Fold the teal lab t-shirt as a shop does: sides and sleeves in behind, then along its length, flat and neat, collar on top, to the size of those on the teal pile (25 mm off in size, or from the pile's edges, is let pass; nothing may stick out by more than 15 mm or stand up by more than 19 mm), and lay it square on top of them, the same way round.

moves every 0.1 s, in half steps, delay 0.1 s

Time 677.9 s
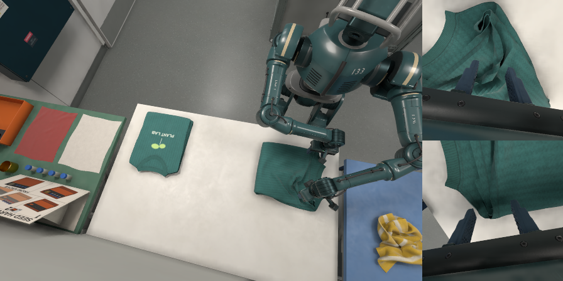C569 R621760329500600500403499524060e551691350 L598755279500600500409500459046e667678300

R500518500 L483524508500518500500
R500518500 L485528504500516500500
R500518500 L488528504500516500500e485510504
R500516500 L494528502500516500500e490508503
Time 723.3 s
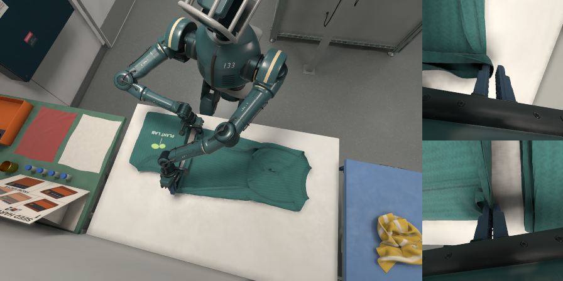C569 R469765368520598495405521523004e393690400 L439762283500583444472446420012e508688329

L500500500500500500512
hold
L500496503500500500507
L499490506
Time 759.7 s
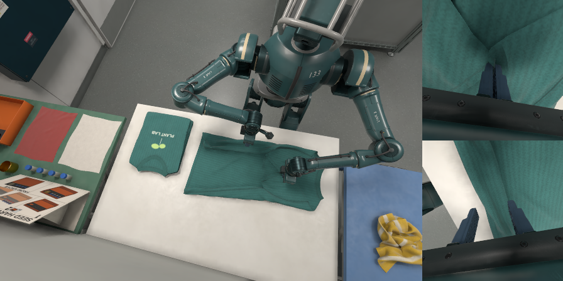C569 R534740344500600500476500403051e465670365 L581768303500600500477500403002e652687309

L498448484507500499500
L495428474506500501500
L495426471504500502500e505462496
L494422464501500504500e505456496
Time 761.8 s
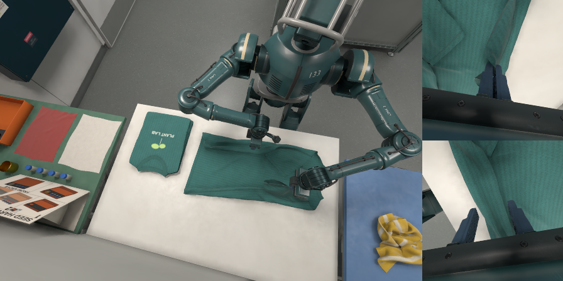C569 R543741338499600500476500403051e473670357 L578735282488599497478495403002e655672308

R581510444e579504446 L484476434486498518500
R581512442 L485488428486496518500
R580514440 L483498427485494520500
R574522439 L483508430482494519500
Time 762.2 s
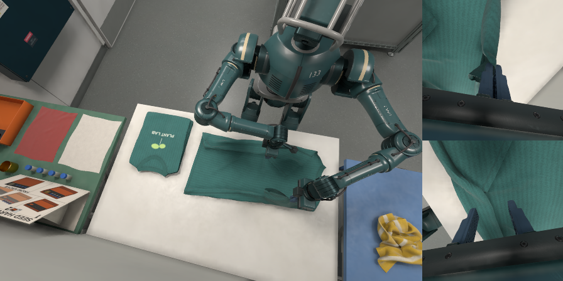C569 R562743325499600501476500403051e494672343 L574730266475596487482482403002e654674308

R570532440 L483514430482494519500e494520499
R563542444 L483522432484494518500e489522499
R557546446 L484528437485494517500e486524498
R547546453 L486534443487494515500e488530501
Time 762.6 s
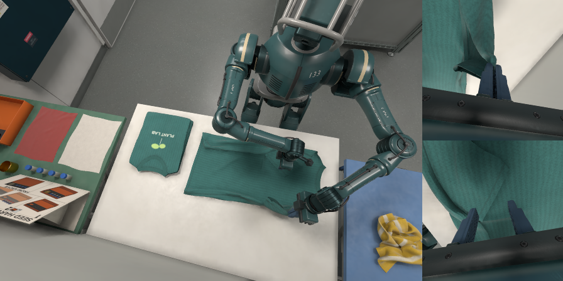C569 R576750313499600501476501403051e511678338 L570733251463590475489469405002e652678308

R538546460 L490532452487496513500e487528500
R522540476 L493520472492498509500e492518499
R507534489
R499536498
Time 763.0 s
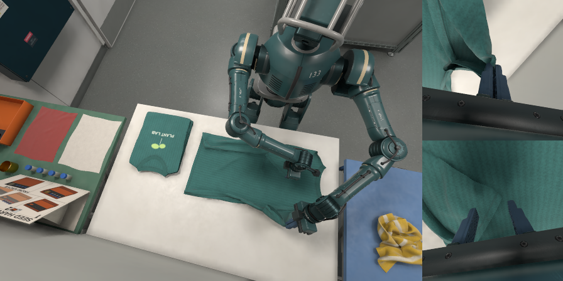C569 R583758306499600501476501403051e519683337 L569739243457585469494463407002e650682308

R499540498 L500500500
R502538499
R502532499
R500520500
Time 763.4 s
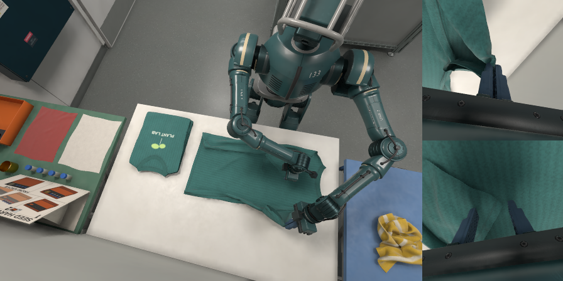C569 R583766306500600500476500403051e520688338 L569739243457585468494462408002e650682308

hold
hold
hold
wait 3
L497500500
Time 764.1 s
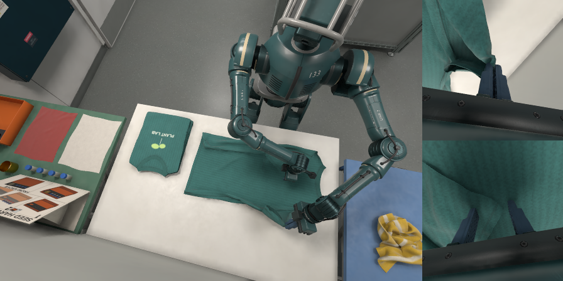C569 R583768306500600500476500403051e521689338 L569739243457585468494462408002e650682308

hold
hold
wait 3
R501500502500500500494
R501502502500500500488
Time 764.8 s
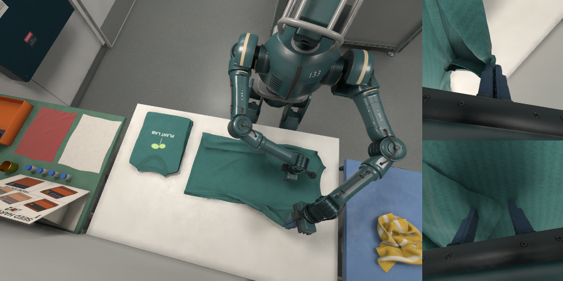C569 R583768306500600500476500403051e521689338 L568739243457585468494462408002e650682308

hold
R500500500500500500497
R500500500500500500490
R500500500500500500495
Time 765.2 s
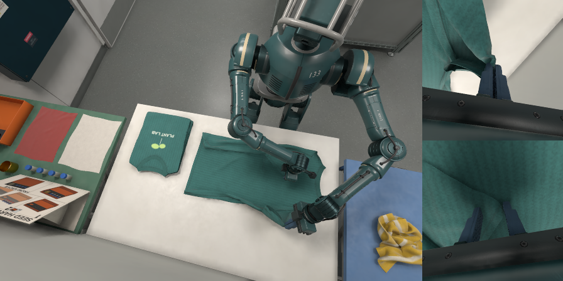C569 R583769306500600500476500403036e521689338 L568739243457585468494462408002e650682308

R500500500500500500504
R500500500500500500494
hold
hold
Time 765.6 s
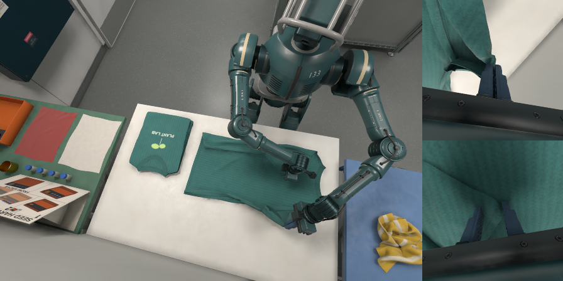C569 R583769306500600500476500403027e521689338 L568739243457585468494462408002e650682308

hold
R500500500499500498494
hold
R500500500500500500500
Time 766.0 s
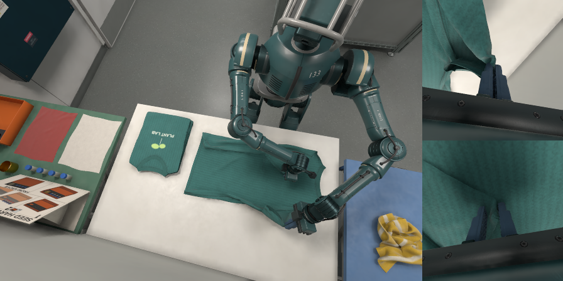C569 R583769306500600500476500403019e520689338 L568739243457585468494462408002e650682308

hold
hold
hold
R500500500500500500494
